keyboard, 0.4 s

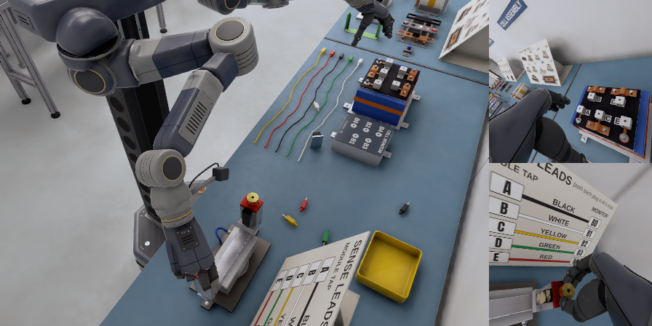R -88 729 333, 0 100 0, 43 0 -90, 20, tips 15 29 124, 24 63 125, 6 64 125, -10 42 56, -22 42 51. L 393 671 1072, 7 100 -4, -95 6 -30, 96, tips 15 12 123, 21 -106 124, 4 -106 125, -13 -107 122, -28 -104 102. Base. Camera 902, 0 76 64, 100 1 0

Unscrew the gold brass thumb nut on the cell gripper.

R> d1 s1 q42 x15
